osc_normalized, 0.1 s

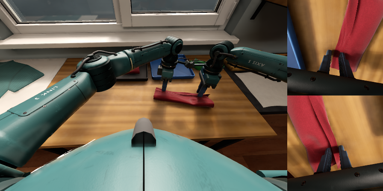R 451 -283 22, -14 3 -99, 97 -20 -15, 20. L 489 -107 22, -14 3 -99, -97 20 15, 20. Base. Head 0 52. Camera 105 0 435, 62 0 -78, 0 -100 0

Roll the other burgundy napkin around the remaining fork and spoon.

[0.006, -0.002, 0.000, -0.007, -0.007, 0.000, 0.64, 0.003, 0.000, 0.000, 0.000, -0.010, 0.000, 0.64, 0.000, 0.000, 0.000, 0.000, 0.000]
